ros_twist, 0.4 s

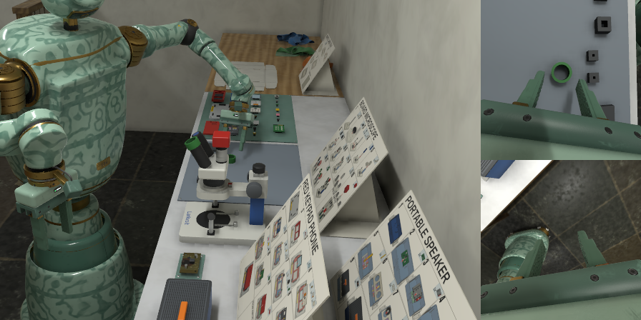R 436 -464 238, 0 0 -100, 0 -100 0, 53. L 360 427 49, 9 -46 -88, -98 -18 0, 51. Base. Camera 1117 -1066 826, -39 81 -44, 89 45 3

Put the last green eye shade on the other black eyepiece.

right_twist: {linear: {x: 0.000, y: 0.000, z: 0.000}, angular: {x: 0.00, y: 0.00, z: 0.00}}
right_gripper: {position: 0.053}
left_twist: {linear: {x: 0.006, y: -0.027, z: -0.053}, angular: {x: 0.00, y: 0.00, z: 0.00}}
left_gripper: {position: 0.051}
cmd_vel: {linear: {x: 0.000, y: 0.000}, angular: {z: 0.000}}
